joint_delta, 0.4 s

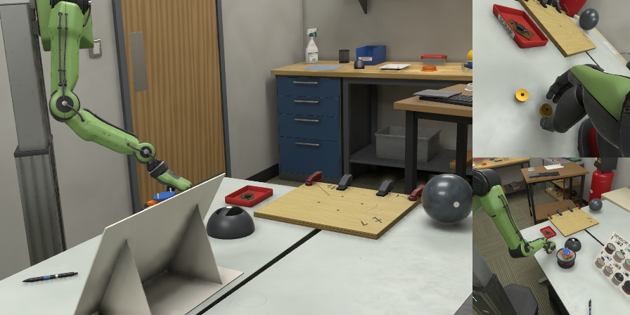R joints -14 19 73 -25 30, 352 -336 766, 0 0 -100, 94 -35 0, 36, tips 15 21 124, 23 73 125, 6 73 125, -10 40 66. Torso joints 904. Base. Camera 133 -2298 1446, 20 95 -25, 97 -22 -5

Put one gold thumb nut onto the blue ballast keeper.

R516493457528491501t500500500i500499500m500500500r500500500 B500500500
